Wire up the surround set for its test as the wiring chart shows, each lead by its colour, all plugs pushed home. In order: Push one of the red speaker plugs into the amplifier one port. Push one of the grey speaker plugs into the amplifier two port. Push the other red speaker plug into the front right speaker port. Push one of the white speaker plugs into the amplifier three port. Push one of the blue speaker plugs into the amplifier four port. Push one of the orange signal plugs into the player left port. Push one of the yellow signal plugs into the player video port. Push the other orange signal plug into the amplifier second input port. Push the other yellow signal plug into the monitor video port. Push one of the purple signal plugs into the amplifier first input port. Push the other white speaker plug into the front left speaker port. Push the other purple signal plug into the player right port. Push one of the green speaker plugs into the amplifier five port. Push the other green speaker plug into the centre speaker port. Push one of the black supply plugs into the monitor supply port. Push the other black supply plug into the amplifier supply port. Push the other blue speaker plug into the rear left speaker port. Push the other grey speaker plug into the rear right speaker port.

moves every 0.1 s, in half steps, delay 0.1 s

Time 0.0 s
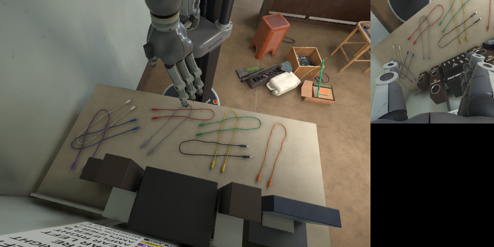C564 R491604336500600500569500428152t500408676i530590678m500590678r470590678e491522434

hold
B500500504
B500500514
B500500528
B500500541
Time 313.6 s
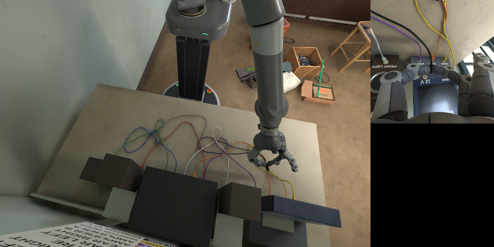C564 R588682285517582445598480500004t500483659i530604673m500510661r470595676e539549375

R506516465496532499500
R500516459498520500500
R494512457
R492508463t500514491m500479486r500499501
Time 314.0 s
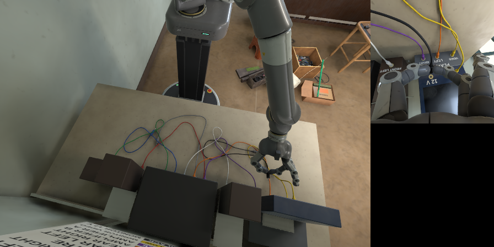C564 R589686277505581442595479479004t500483659i530604673m500510661r470595676e545557373

R496504474t500510493i500499500m500484490r500497501
R497502485498500500500t500507495m500489493
Ri500499500
Ri500497502r500501500
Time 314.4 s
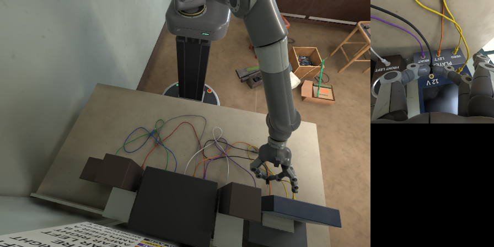C564 R588686272505581441595479479004t500483659i530603673m500510661r470592677e543561370

Ri500496502
hold
Ri500507495r500508496
R500500500i500513492r500514493
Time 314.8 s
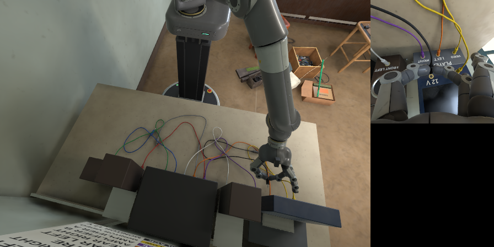C564 R588686272505581441595479479004t500483659i530599675m500510661r470594677e543561371

Ri500513492r500513493
Ri500513491r500513492
Ri500512491r500513491
Ri500512490r500512491
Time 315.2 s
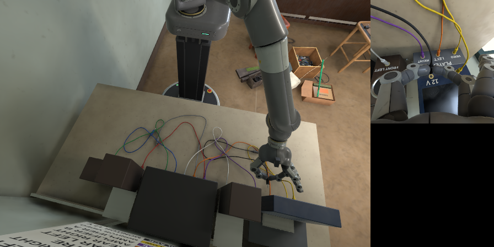C564 R588686272505581441595479479004t500483659i530614665m500510661r470610668e543561371

Ri500509492r500512491
Ri500506495r500509493
hold
hold
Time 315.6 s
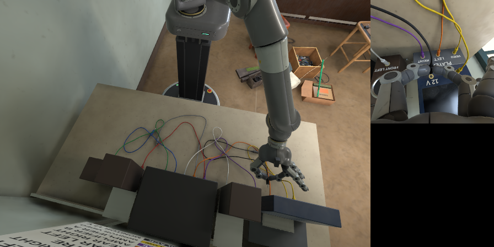C564 R588686272505581441595479479004t500483659i530625656m500510661r470623658e543561371

R497500493504500499500
R497498485511498498500
R495498476515496497500
R493496468519494496500
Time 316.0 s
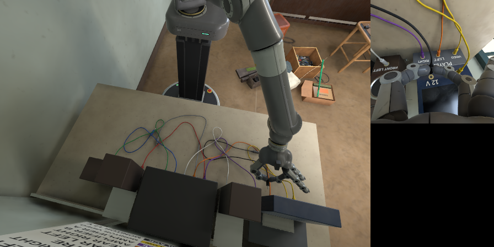C564 R588686270506583445596479479004t500483659i530626655m500510661r470625657e540563368

R493496468519494496500
R493496470514496495500
R495498478507498496500
R497500487
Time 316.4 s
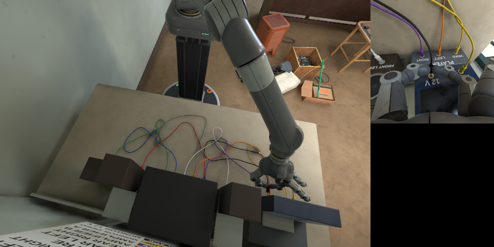C564 R587686264510589456596479480004t500483659i530626655m500510661r470625657e529573362

R498500491
hold
hold
hold
hold
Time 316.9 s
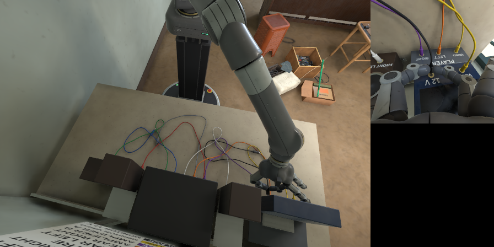C564 R586686262511589456596479480004t500483659i530626655m500510661r470625657e528575362

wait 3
R500498498
R499498496
R498500491
R496500489500498500500
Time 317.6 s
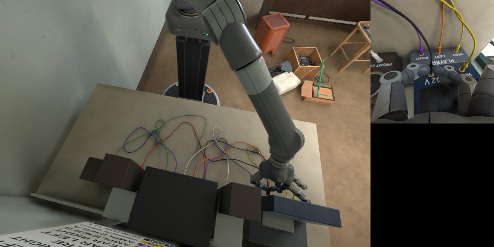C564 R586686262511589456596479480004t500483659i530626655m500510661r470625657e528576362

R496498489500496500500
R496498489500496500500
R496498489498496500500
R496498489
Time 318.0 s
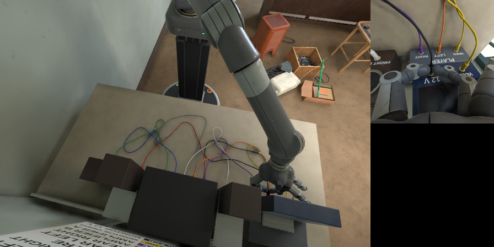C564 R586686260512589457596479482004t500483658i530626655m500510661r470625657e527578361

hold
R499498496
hold
hold
R498500500t500504498m500494497r500501499
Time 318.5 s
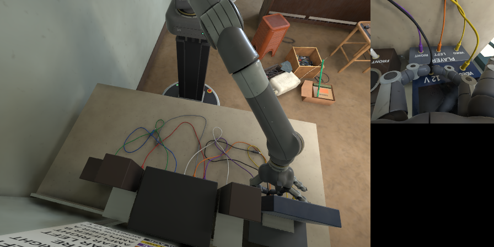C564 R586686259512589456596479483004t500483658i530626655m500510661r470625657e527578361

R498500501t500500501m500499500r500499500
Rt500498500m500502500r500499500
R500500502498500500500t500497500m500503500r500501500
R500502502491498502500t500495500m500505500r500500501
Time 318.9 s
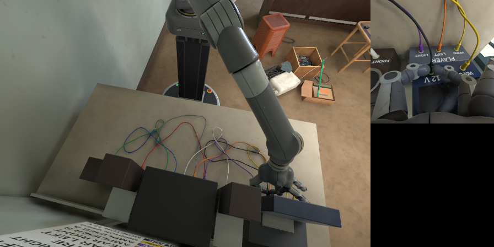C564 R585686259512589456596479483005t500483659i530626655m500511661r470624657e527578361

R503504503485498503500m500506500r500501500
R503506505483498504500t500499499i500499501
R501506504481496504500t500501499m500503499e528474513
R501506502481496504500
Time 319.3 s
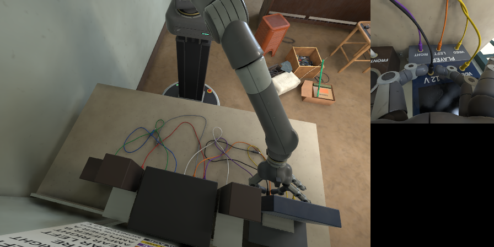C564 R586687259511585448597479486015t500479659i530626656m500516661r470625656e530574362

R501504502481498502500i500499501
R503502503483498502500t500501500e553482521
R501504504485498503500e539490516
R497506503485498503500
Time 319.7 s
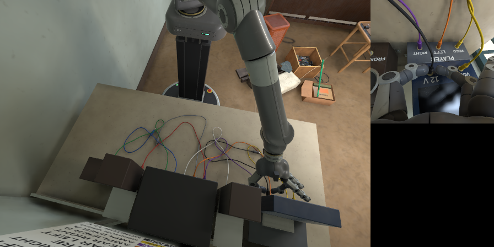C564 R586688260511577437597479492015t500480658i530625657m500518660r470625657e539569366

R500504502487498501500
R504500501490498500500
Re502502500
hold
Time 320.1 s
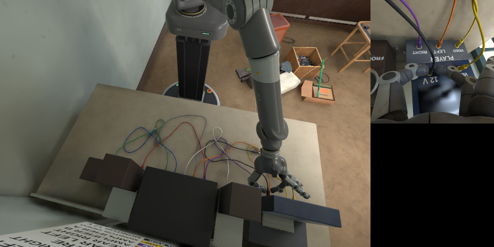C564 R586688260512571431598480496014t500480658i530625657m500518660r470625657e543569368

hold
hold
hold
Rt500505500m500495500
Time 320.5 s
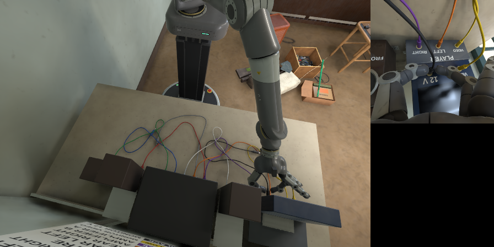C564 R586688260512570430598479496014t500480658i530625657m500518660r470625657e543569368

R500500500
Rm500495500
Rt500498500m500499500
Rt500503497i500498501m500493496r500498502
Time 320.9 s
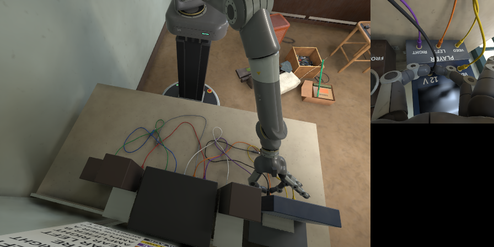C564 R586688260512570430598479496008t500483658i530625657m500514660r470625657e543569368

Rt500509494i500495504m500485491r500495505
Rt500514492i500492506m500479487r500491508
Ri500492506m500481488r500491507
Rt500514492i500492506m500480488r500492506
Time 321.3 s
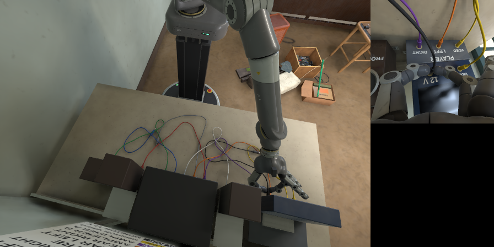C564 R586689260512571430598479496005t500483658i530620660m500512659r470620661e543569368

Rt500514492i500492506r500492506
Ri500492505r500492505
Rt500515491i500492505m500479487r500492505
Ri500492505r500494504
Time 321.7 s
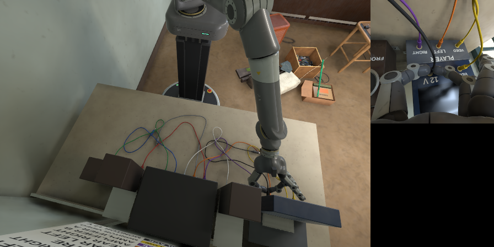C564 R586688260512571430598479496004t500484658i530611667m500511659r470611668e543569368

Ri500492505r500493504
Ri500492505
Ri500491504r500497501
Ri500493504r500498501
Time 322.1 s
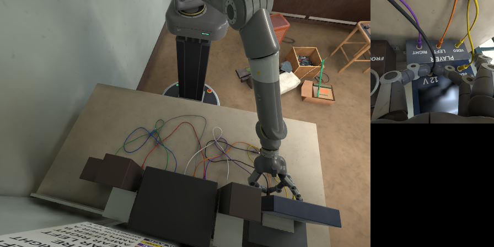C564 R586688260512571430598479496004t500484658i530603672m500511659r470602674e543569368

Ri500494503r500497501
hold
R499498496
R499498494i500496502r500496501
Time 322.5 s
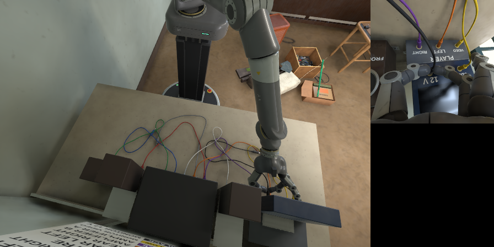C564 R586688260512571430598479496004t500484658i530598675m500511659r470598675e543569368

R498498489
R497496485
R496494481
R495494478
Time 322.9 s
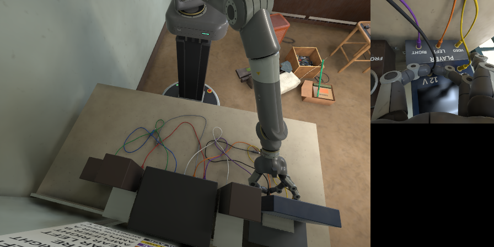C564 R586688259512571431598479496004t500484658i530597676m500511659r470594676e544569368

R493494478
R493494478
hold
hold
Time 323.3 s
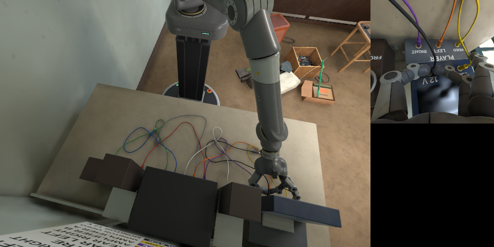C564 R586688258512571431598479496004t500484658i530596676m500511659r470594676e544570368

hold
hold
Rt500514492i500500499m500481489r500502500
R495496488t500507495i500510495m500490494r500511495
R496496493t500498499i500517490m500503499r500522488
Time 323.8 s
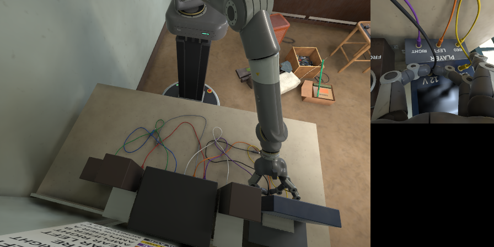C564 R586688258512571431598479497004t500484658i530596675m500511659r470596676e544570368

R497498497500500500500t500493501i500522486m500510501r500517490
R500498502t500492501i500518487m500511502r500516489
R500496508t500492501i500513490m500511502r500513490
R504486517t500497500i500508494m500504501
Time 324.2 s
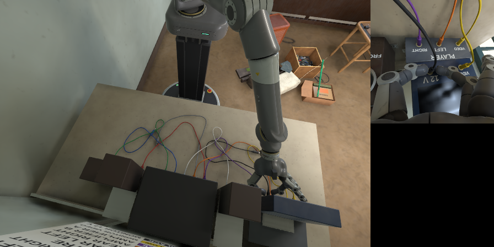C564 R586688258512571430598479496016t500479658i530617663m500518659r470615665e543569368

R507476524
R508468537m500498500
R506466551502496500500t500501500
R507472557508488500500m500499500
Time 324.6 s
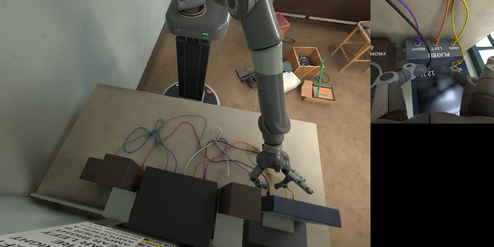C564 R588682265513571431598479497023t500476658i530625657m500522660r470624657e543563370

R505484557516482502500
R502498546519476505500
R500508533520472503500
R498510526520472503500e559494530
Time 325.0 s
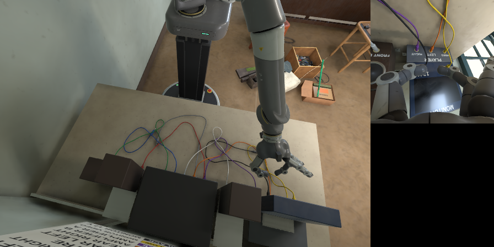C564 R589680276521578441598481510022t500476658i530625657m500521660r470625657e541553374

R497512528523464506500e561504527
R498516536526454510500
R493526539526450512500
R490530543522446513500
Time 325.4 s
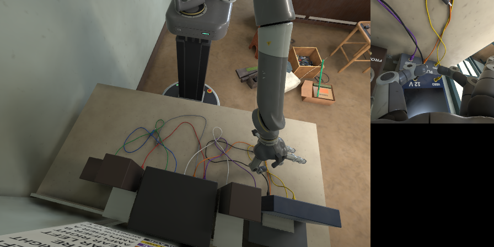C564 R589683284531588464592482536022t500476658i530625657m500521660r470625657e550553378

R493530546514444511500
R495530548506442508500
R494532550500444502500
R495530548493448494500
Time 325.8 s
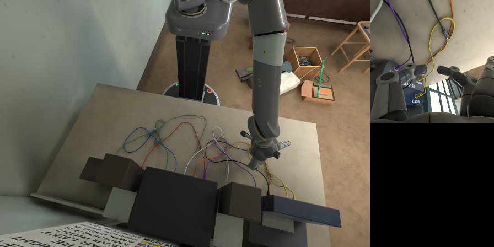C564 R588690294535592485570485570022t500476658i530625657m500521660r470625657e548557374

R494530550491448487500
R495530548488452481500
R494526542489458479500
R494522534491464479500
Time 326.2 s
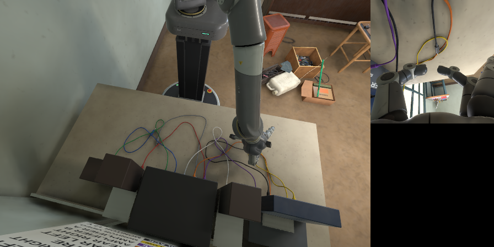C564 R587697305548587493537487592022t500476658i530625657m500521660r470625657e535558369

R496514524494474482500
R499508514497486487500
R499504506499494494500
hold
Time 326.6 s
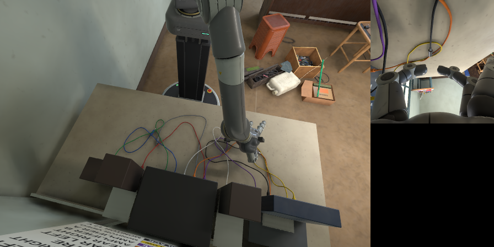C564 R587699310558582498520488597022t500476658i530625657m500521660r470625657e523562364

R500500500
hold
hold
R502506500
R504514499
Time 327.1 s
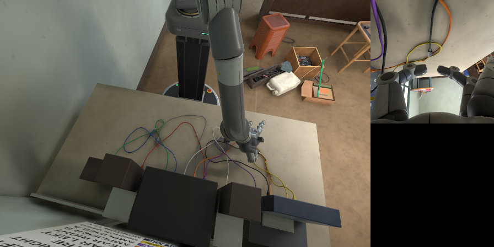C564 R587699310558581498520488597022t500476658i530625657m500521660r470625657e522563364

R509530498
R513548499
R513552499500502500500
R508544500
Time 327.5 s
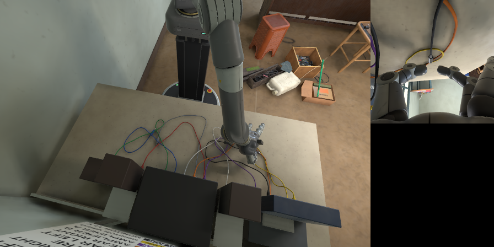C564 R589707310558581499520487597022t500476658i530625657m500521660r470625657e524569362

R502528499
R500516500
R500506500
hold
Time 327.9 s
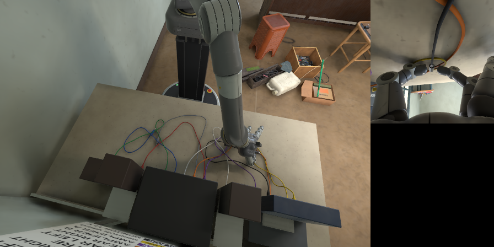C564 R590713309558581498520488597022t500476658i530625657m500521660r470625657e525575361

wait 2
R498502500m500499500
R496504501t500505500m500495500
R496508501500502500500
Rm500495500
